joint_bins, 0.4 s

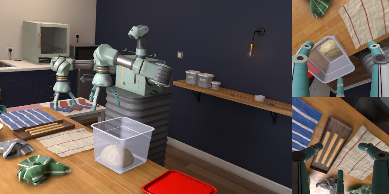R joints 88 37 -81 107 -131 121 118, 477 -163 1050, 0 0 -100, -2 100 0, 102, tips 0 -58 147, 51 30 146, -51 30 146. L joints 106 43 -86 97 -122 129 -79, 495 233 1173, 0 0 -100, 0 -100 0, 142, tips 0 82 147, 71 -41 147, -71 -41 147. Torso joints 436. Base. Camera 1334 1316 1579, -70 -67 -25, -70 71 9

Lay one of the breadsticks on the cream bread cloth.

121 126 124 113 125 118 118 155 128 133 128 124 125 128 132 125 128 128 128 128 128 128 128 128 255 128 128 128 128 128 128 128 128 128 128 128 128 128
